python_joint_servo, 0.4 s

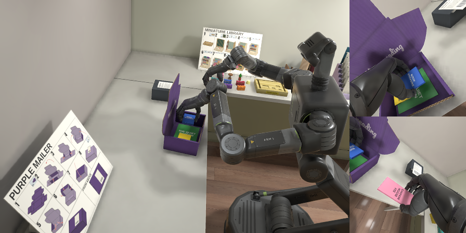R joints 77 53 -46 122 57 -98 54, 501 -236 933, 2 0 -100, 100 -2 2, 41, tips 15 14 124, 21 70 125, 4 70 125, -13 69 122, -27 72 109. L joints 81 17 -64 96 38 -96 62, 577 18 872, 1 0 -100, -100 3 -1, 51, tips 15 -11 124, 21 -77 125, 4 -77 124, -12 -76 122, -27 -74 109. Torso joints 180. Base. Camera 463 1190 1658, 13 -82 -56, -97 -21 9
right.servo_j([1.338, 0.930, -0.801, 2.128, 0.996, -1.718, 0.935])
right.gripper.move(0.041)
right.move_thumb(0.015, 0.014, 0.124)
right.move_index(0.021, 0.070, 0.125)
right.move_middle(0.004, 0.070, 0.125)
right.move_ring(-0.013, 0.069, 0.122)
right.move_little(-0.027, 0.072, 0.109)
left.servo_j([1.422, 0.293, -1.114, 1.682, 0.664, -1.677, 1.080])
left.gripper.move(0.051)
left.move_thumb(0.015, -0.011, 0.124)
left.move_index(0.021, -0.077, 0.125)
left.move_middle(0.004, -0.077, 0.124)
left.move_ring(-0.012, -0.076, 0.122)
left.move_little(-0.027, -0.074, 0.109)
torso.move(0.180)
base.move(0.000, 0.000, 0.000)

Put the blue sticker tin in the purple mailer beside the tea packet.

right.servo_j([1.337, 0.930, -0.801, 2.128, 0.994, -1.716, 0.936])
right.gripper.move(0.026)
right.move_thumb(0.015, 0.033, 0.121)
right.move_index(0.021, 0.062, 0.123)
right.move_middle(0.004, 0.066, 0.124)
right.move_ring(-0.013, 0.066, 0.121)
left.servo_j([1.340, 0.314, -1.180, 1.677, 0.592, -1.581, 1.117])
left.gripper.move(0.036)
left.move_thumb(0.015, -0.030, 0.122)
left.move_index(0.021, -0.064, 0.123)
left.move_middle(0.004, -0.074, 0.124)
left.move_ring(-0.012, -0.073, 0.121)
